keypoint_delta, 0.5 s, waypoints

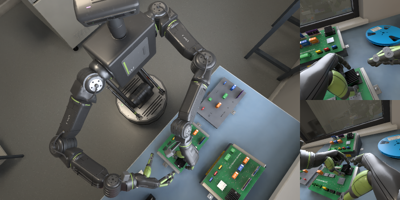R 10 738 -85, 55 53 65, 76 -1 -65, 96, tips 15 -12 123, 21 106 124, 4 106 125, -13 107 122, -28 104 102. L 101 787 -79, -28 91 -31, -76 -1 65, 31, tips 16 -15 124, 15 -80 125, 7 -43 70, -10 -41 61, -22 -40 55. Base. Camera 842, -6 96 28, 100 6 0

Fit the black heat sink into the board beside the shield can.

R500500500 L501498504503499492497498498t500500500i500502500m499499503r499500504l500501504
